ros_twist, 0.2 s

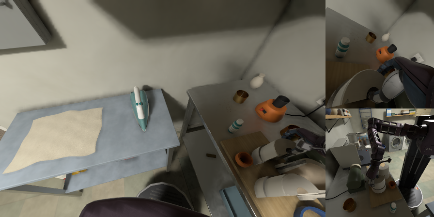R 391 -391 134, 1 0 -100, 98 -22 1, 48, tips 13 9 105, 20 69 105, 5 70 105, -8 33 55, -18 33 50. Base. Head 13 52. Camera 123 14 560, 60 15 -79, 23 -97 0

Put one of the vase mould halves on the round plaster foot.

twist: {linear: {x: 0.000, y: 0.000, z: 0.000}, angular: {x: 0.00, y: 0.00, z: 0.00}}
gripper: {position: 0.031}
thumb: {thumb_x: -0.001, thumb_y: 0.060, thumb_z: 0.000}
index: {index_x: 0.000, index_y: -0.059, index_z: 0.000}
middle: {middle_x: 0.000, middle_y: -0.058, middle_z: 0.000}
ring: {ring_x: 0.000, ring_y: 0.000, ring_z: 0.000}
little: {little_x: 0.000, little_y: 0.000, little_z: 0.000}
cmd_vel: {linear: {x: 0.000, y: 0.000}, angular: {z: 0.00}}
head: {pan: 0.00, tilt: 0.00}
